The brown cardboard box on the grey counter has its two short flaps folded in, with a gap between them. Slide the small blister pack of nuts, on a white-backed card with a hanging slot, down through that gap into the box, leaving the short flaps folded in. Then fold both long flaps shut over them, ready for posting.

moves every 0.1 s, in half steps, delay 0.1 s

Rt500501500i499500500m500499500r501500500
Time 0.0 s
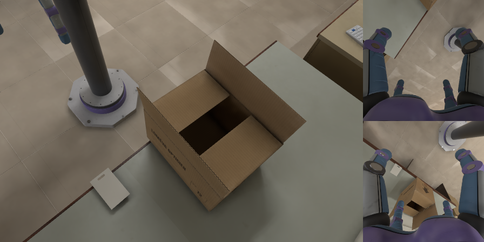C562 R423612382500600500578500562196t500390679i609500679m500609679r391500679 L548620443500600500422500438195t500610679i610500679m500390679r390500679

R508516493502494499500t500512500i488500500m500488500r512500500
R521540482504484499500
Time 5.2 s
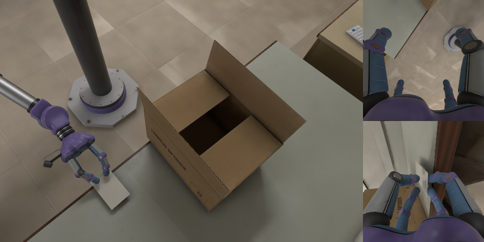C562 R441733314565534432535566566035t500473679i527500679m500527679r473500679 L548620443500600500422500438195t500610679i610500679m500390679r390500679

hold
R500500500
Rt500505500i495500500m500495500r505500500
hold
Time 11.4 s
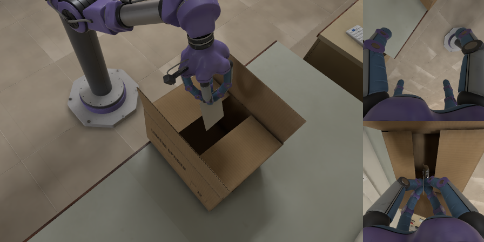C562 R531659348525594479510519598003t500489678i512500678m501511678r489500677 L548620443500600500422500438195t500610679i610500679m500390679r390500679

R525592481
R525590479
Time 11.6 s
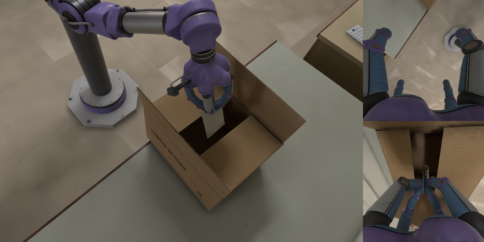C562 R534668346525594479511519598003t500489678i512500678m501511678r489500677 L548620443500600500422500438195t500610679i610500679m500390679r390500679

R523586480
R521574482
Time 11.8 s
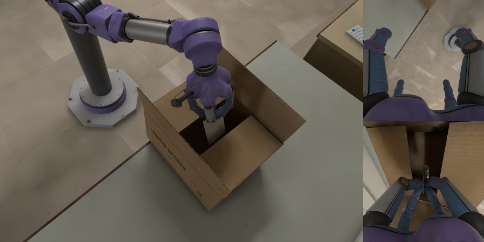C562 R536676344525594479511519598003t500489678i512500678m501511678r489500677 L548620443500600500422500438195t500610679i610500679m500390679r390500679

R518564485m498490495
R515552489
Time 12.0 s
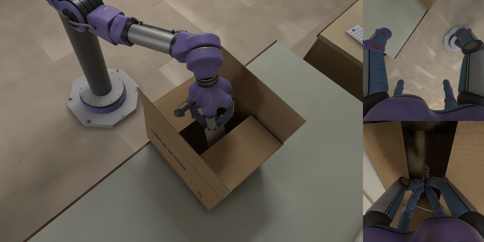C562 R538683342525594479511519598003t500489678i512500678m501511678r489500677 L548620443500600500422500438195t500610679i610500679m500390679r390500679

R511538490
R510528492
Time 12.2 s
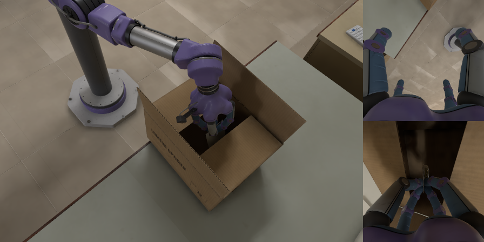C562 R540689341525594479511519598003t500489678i512500678m501512678r489500677 L548621443500600500422500438195t500610679i610500679m500390679r390500679

R508522493
R505516496
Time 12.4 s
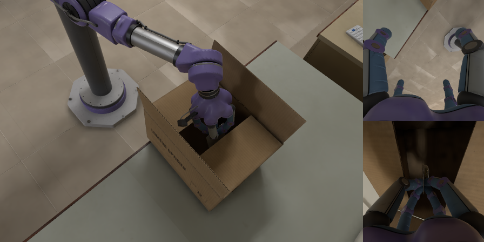C562 R541692341526594478511519598003t500489678i512500678m501511678r489500677 L548620443500600500422500438195t500610679i610500679m500390679r390500679

hold
hold
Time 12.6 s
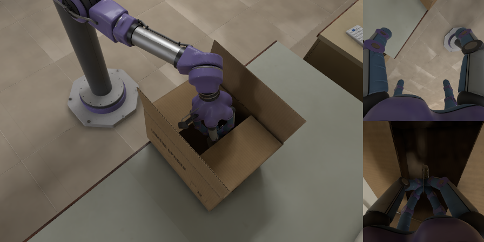C562 R541693340526594478511519597003t500489678i512500678m501511678r489500677 L548621443500600500422500438195t500610679i610500679m500390679r390500679

hold
hold
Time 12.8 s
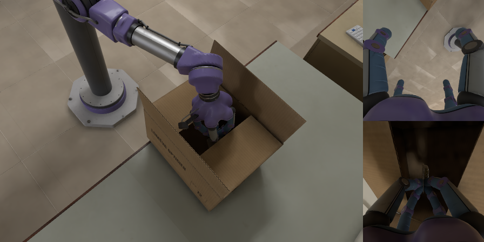C562 R541693340526594478511520597003t500489678i512500678m501511678r489500677 L548621443500600500422500438195t500610679i610500679m500390679r390500679

Rt500504498i495499498m499495498r508501495
Rt500501500i499500500m500499500r501500500
Rt500498500i502500500m500502500r498500500
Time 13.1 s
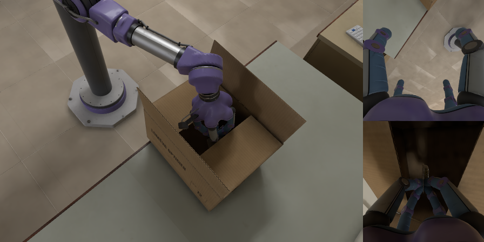C562 R541693340526594478511520597004t500489678i512500679m501512679r489500677 L548620443500600500422500438195t500610679i610500679m500390679r390500679

Rt500497500i503500500m500503500r497500500
hold
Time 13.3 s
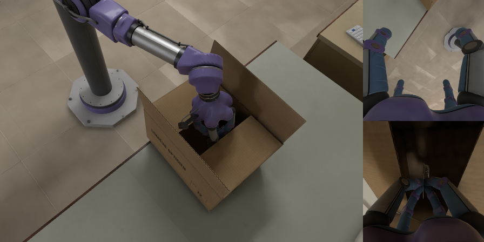C562 R541693340526594478511520597008t500486679i514501679m501514679r487499678 L548620443500600500422500438195t500610679i610500679m500390679r390500679

hold
Ri501499499m499501499
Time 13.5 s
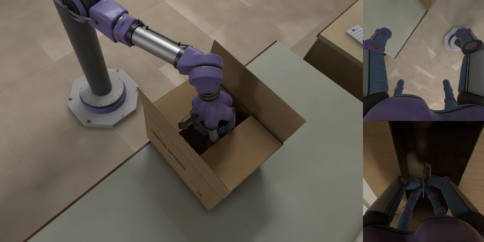C562 R541693340526594478511520597011t500485679i516501679m501515679r486499677 L548620443500600500422500438195t500610679i610500679m500390679r390500679

hold
R498494501i500499499m499500499 L507500508500498500500
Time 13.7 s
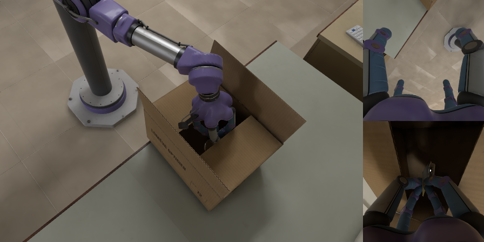C562 R541693340526594478511520597011t500485679i516500678m501515679r485499678 L548620443500600500422500438195t500610679i610500679m500390679r390500679

R495482504t500500499 L523500524500494500500
R490464508 L539498542500492500500
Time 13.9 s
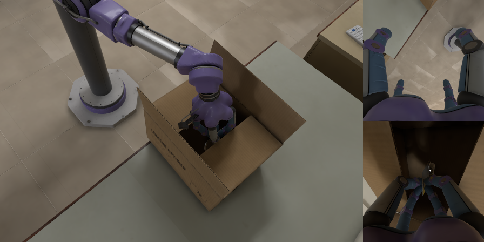C562 R541692340526594478511520597011t500485679i516500678m501516678r485499678 L549620445500600500422500437195t500610679i610500679m500390679r390500679

R486448513r501500499 L552498554498490501500
R482436515t500499501i500500501m500501501r500500501 L557498561498488501500
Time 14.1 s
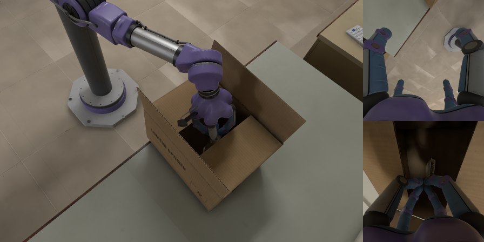C562 R540687341526594478511520597011t500485678i516500678m500516678r485500677 L554620450500600500424500435195t500610679i610500679m500390679r390500679

R480426517i501500501r499500501 L556500566500486500500
R477420520t500499501r498500502 L547498558500488500500
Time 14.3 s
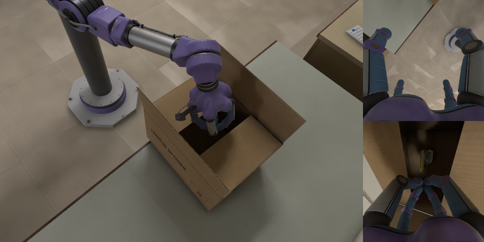C562 R538680343526594478511520597012t500485678i516500678m500516679r486500678 L560620456500600499428499431195t500610679i610500679m500390679r390500679

R477418520t500499500 L537498547500490500500
R479426518 L525498532500494500500
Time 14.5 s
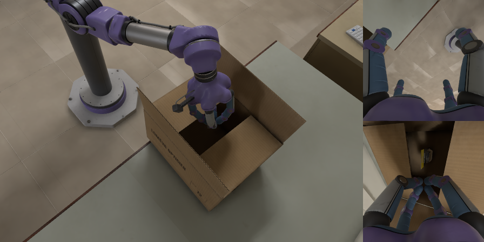C562 R535671345527594477511520597013t500484679i516500679m500517679r485500679 L565620462499600499431499428195t500610679i610500679m500390679r390500679

R484436514
R489456510 L503500503
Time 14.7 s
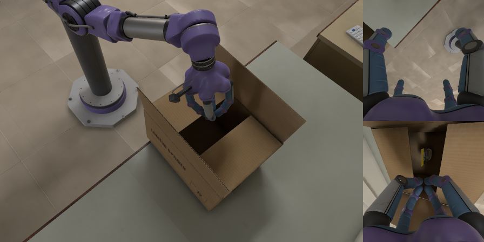C562 R533664347527594477511520597014t500484679i517500679m500517679r484500679 L567620465499600499432498427195t500610679i610500679m500390679r390500679

Rr499500500
hold
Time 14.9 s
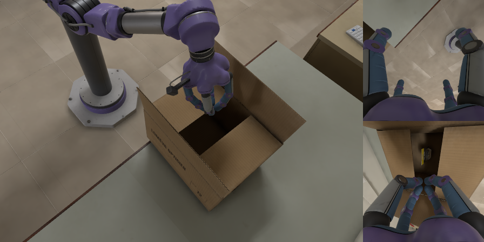C562 R532660348526594478511520597014t500483679i517500679m500517679r484500679 L567620465499600499432499427195t500610679i610500679m500390679r390500679

R500500500
hold
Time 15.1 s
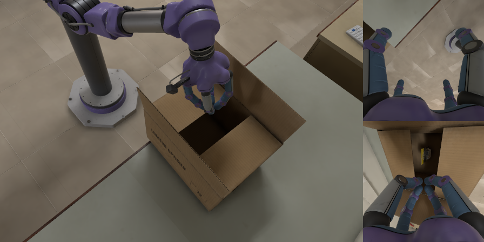C562 R532660348526594478511520597014t500483679i517500679m500517679r483500679 L567620465499600499432499427195t500610679i610500679m500390679r390500679

R491490492
R474474479
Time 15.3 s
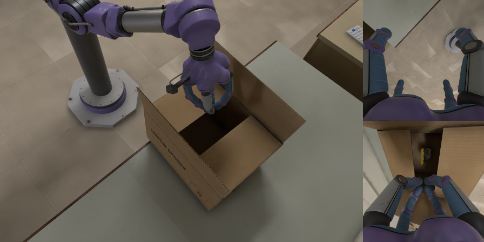C562 R532660348526594478511520597014t500483679i517500679m500517679r483500679 L567620465499600499432499427195t500610679i610500679m500390679r390500679

R454454465
R440440455500498500500
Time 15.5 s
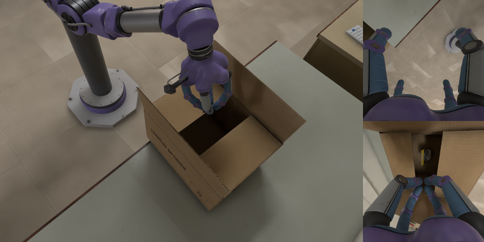C562 R527654344526594478511520597014t500483678i517500679m500517679r483500679 L567620465499600499432499427195t500610679i610500679m500390679r390500679

R433434451
R430432450
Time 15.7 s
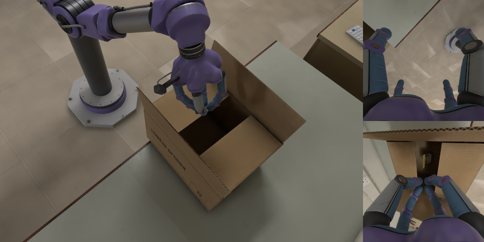C562 R521649340526594478510520597014t500483679i517500679m500517679r483500679 L567620465499600499432499427195t500610679i610500679m500390679r390500679

R427438447498500501500
R421450440
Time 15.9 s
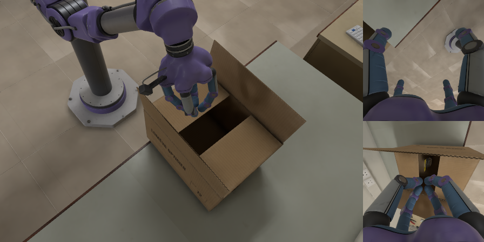C562 R514642335527594478510520597014t500483679i517500679m500517679r483500679 L567620465499600499432499427195t500610679i610500679m500390679r390500679

R414476438
R412504439
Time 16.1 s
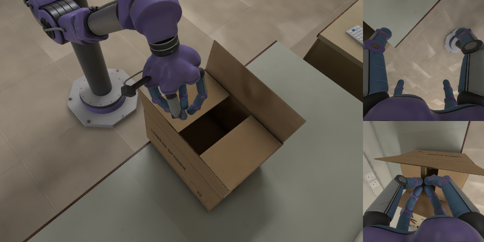C562 R503637326527594477510521597014t500483679i517500679m500517679r483500679 L567620465499600499432499427195t500610679i610500679m500390679r390500679

R416534444
R422556450
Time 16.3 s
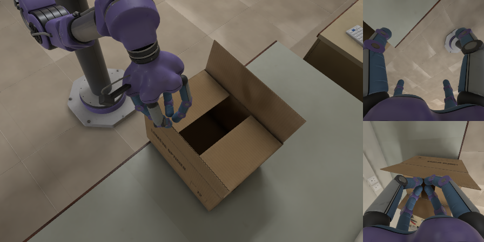C562 R496639322527594477510521597014t500483679i517500679m500517679r483500679 L567620465499600499432499427195t500610679i610500679m500390679r390500679

R442576467
R475590487503502501500
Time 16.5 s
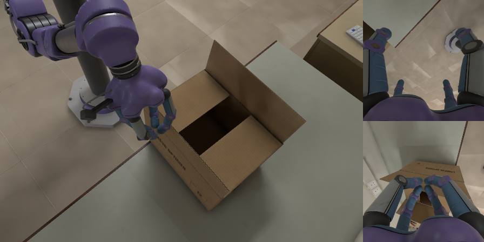C562 R487648316526594477510521597014t500483679i517500679m500517679r483500679 L567620465499600499432499427195t500610679i610500679m500390679r390500679

R514576516
R548536543503500501500
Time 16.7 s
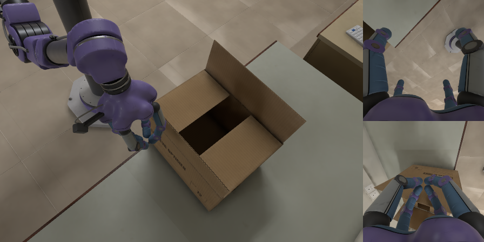C562 R487655316526594478511520597014t500483679i517500679m500517679r483500679 L567620465499600499432499427195t500610679i610500679m500390679r390500679

R570500559
R579484564
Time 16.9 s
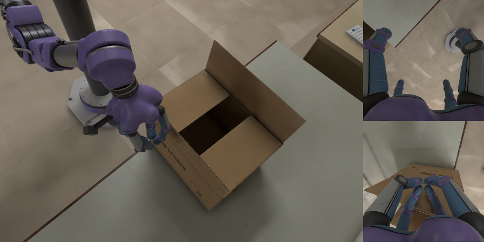C562 R493658322526594479510519598014t500483679i517500679m500517679r483500679 L567620465499600499432499427195t500610679i610500679m500390679r390500679

R579492564
R577504565
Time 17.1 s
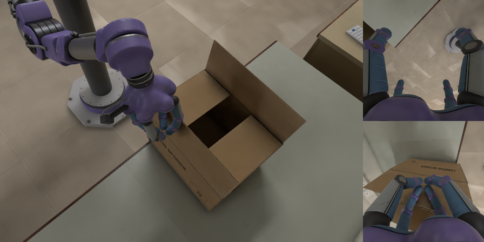C562 R501656328526594479510519598014t500483679i517500679m500517679r483500679 L567620465499600499432499427195t500610679i610500679m500390679r390500679

R574524562
R570540559
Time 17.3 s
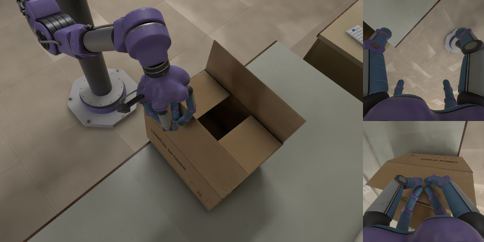C562 R509657335526594479510519598014t500483679i517500679m500516679r483500679 L567620465499600499432499427195t500610679i610500679m500390679r390500679

R559552550
R546554537
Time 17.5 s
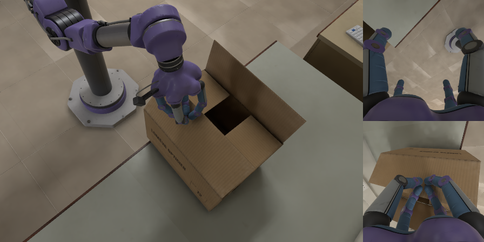C562 R516662341525594479510519598014t500483679i517500679m500516679r483500679 L567620465499600499432499427195t500610679i610500679m500390679r390500679

R532550525
R520538516
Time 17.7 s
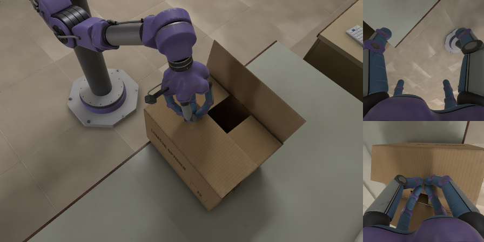C562 R521668345525594479510519598014t500483679i517500679m500516679r483500679 L567620465499600499432499427195t500610679i610500679m500390679r390500679

R512528511499500498500
R506520506
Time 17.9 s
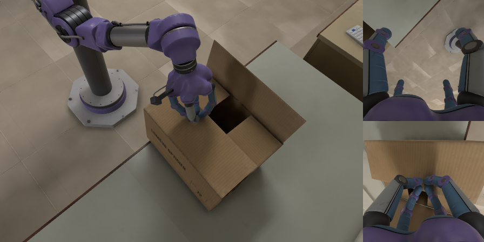C562 R523671347525594479510519598014t500483679i517500679m500516679r483500679 L567620465499600499432499427195t500610679i610500679m500390679r390500679

R503514503
R503510501
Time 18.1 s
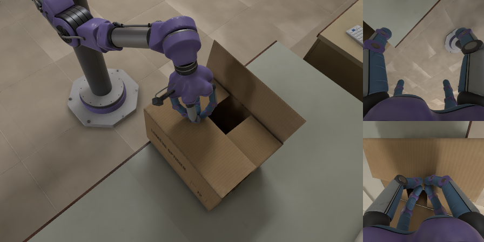C562 R523674347526594478511519598014t500483679i517500679m500516679r483500679 L567620465499600499432499427195t500610679i610500679m500390679r390500679

R501508502
R501508502
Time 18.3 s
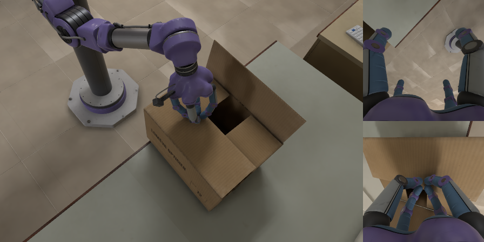C562 R523675347526594478511519598014t500483679i517500679m500516679r483500679 L567620465499600499432499427195t500610679i610500679m500390679r390500679

R503508501
R503508501
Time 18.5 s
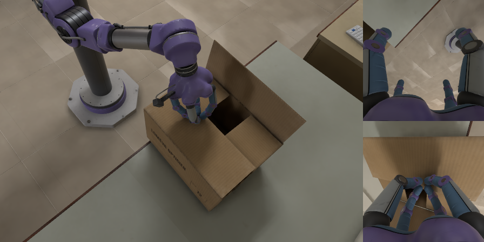C562 R523675347526594478511520597014t500483679i517500679m500516679r483500679 L567620465499600499432499427195t500610679i610500679m500390679r390500679

R503506501
R501506502
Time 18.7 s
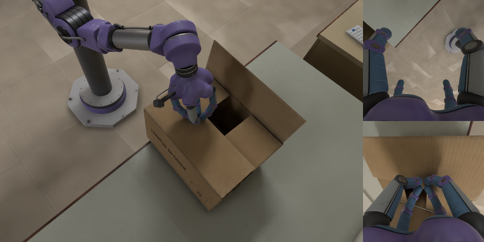C562 R524676348526594478511520597014t500483679i517500679m500516679r483500679 L567620465499600499432499427195t500610679i610500679m500390679r390500679

R501506502
R501508502
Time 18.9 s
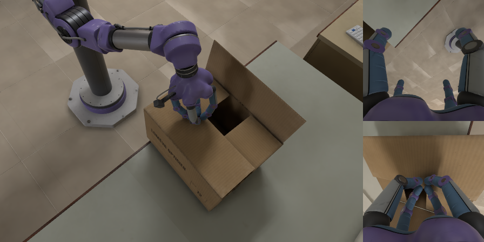C562 R524677348526594478511520598014t500483679i517500679m500516679r483500679 L567620465499600499432499427195t500610679i610500679m500390679r390500679

R503490501
R506460504499500498500
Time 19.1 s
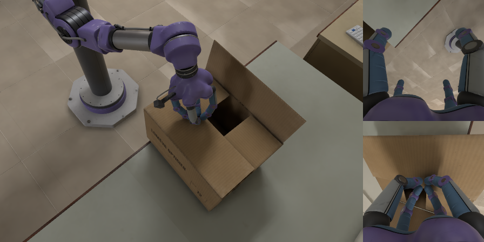C562 R524677348526594478511520598014t500483679i516499679m500516679r483500679 L567620465499600499432499427195t500610679i610500679m500390679r390500679

R516432516
R527418531501498496500
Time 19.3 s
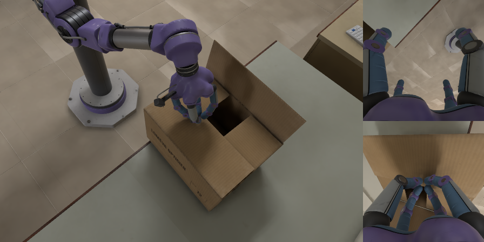C562 R525672348527594478511520597014t500483679i516499679m500516679r483500679 L567620465499600499432499427195t500610679i610500679m500390679r390500679

R541416545501498496500
R550420553501498496500
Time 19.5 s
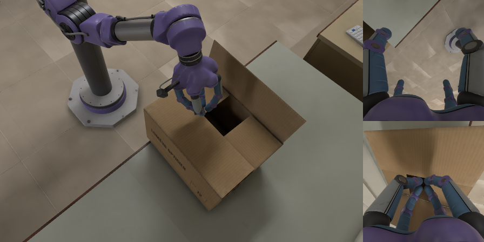C562 R528663352529593478510519598014t500483679i516499679m500516679r483500679 L567620465499600499432499427195t500610679i610500679m500390679r390500679

R556426559501498496500
R557428561503498495500
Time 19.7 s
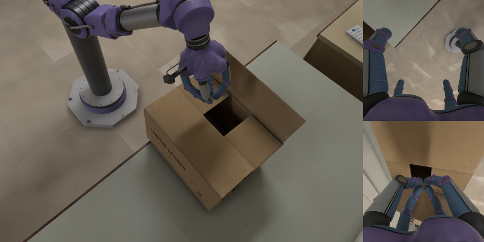C562 R534654359530593479510519598014t500483679i516499679m500516679r483500679 L567620465499600499432499427195t500610679i610500679m500390679r390500679

R557430563503498495500
R560434564500498494500
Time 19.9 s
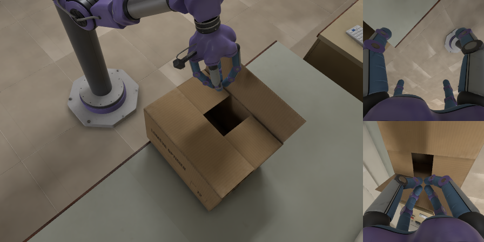C562 R540647365532593480510518598014t500483679i516499679m500516679r483500679 L567620465499600499432499427195t500610679i610500679m500390679r390500679

R564448571500498494500
R567464574503498495500
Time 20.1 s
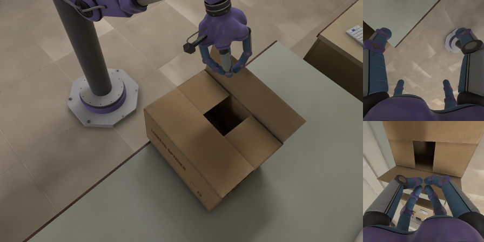C562 R546640372534592480509518598014t500483679i516499679m500516679r483500679 L567620465499600499432499427195t500610679i610500679m500390679r390500679

R570488576504500499500
R572514575504500501500
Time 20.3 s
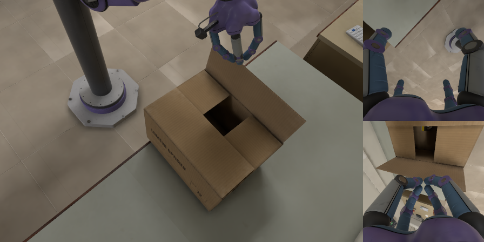C562 R554637381535592481509516598014t500483679i516499679m500516679r483500679 L567620465499600499432499427195t500610679i610500679m500390679r390500679

R565542573503500501500
R554564566499500504500
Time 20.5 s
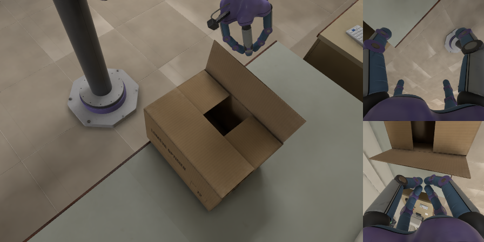C562 R561639389534592483509515598014t500483679i516499679m500516679r483500679 L567620465499600499432499427195t500610679i610500679m500390679r390500679

R531578542496502508500
R498582507493506511500
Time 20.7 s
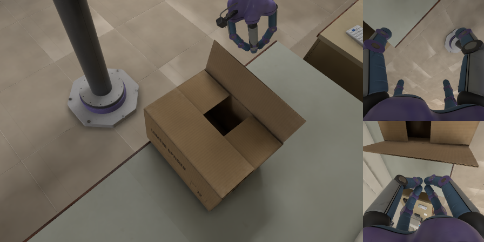C562 R566647395532593482509516598014t500483679i516500679m500516679r483500679 L567620465499600499432499427195t500610679i610500679m500390679r390500679

R466564474495506510500
R447524455497502505500
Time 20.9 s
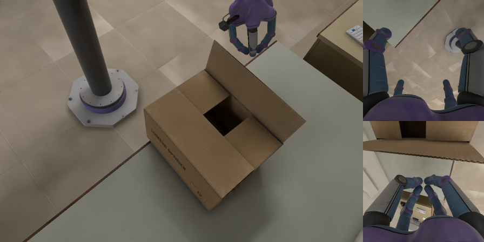C562 R565655395527594479510519598014t500483679i516500679m500516679r483500679 L567620465499600499432499427195t500610679i610500679m500390679r390500679

R435494446
R428492442
